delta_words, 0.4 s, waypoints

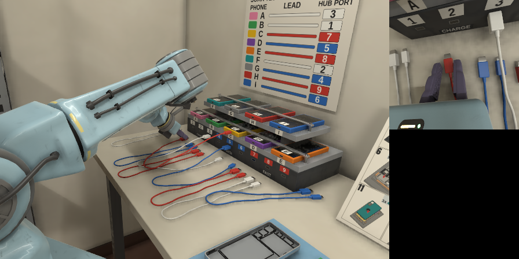R -30 372 954, 60 67 44, 59 0 -81, 21. Base. Camera 1213, 1 34 94, 100 -3 0

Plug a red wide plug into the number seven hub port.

R right 2 down 8 away 2 tipaway 0 B500500500
